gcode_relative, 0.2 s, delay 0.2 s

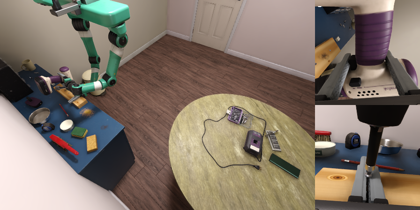R 412 -98 89, 100 -1 0, -1 -100 0, 3. L 366 -110 303, -5 -99 -12, -32 -10 94, 65. Base. Camera 612 966 1017, -50 -37 -78, -58 81 -2

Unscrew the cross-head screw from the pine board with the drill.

T1 G91 G1 X0.0 Y0.0 Z0.0 A0.0 B0.0 C0.0 S5.5
T2 G91 G1 X0.0 Y0.0 Z0.0 A0.0 B0.0 C0.0 S55.5
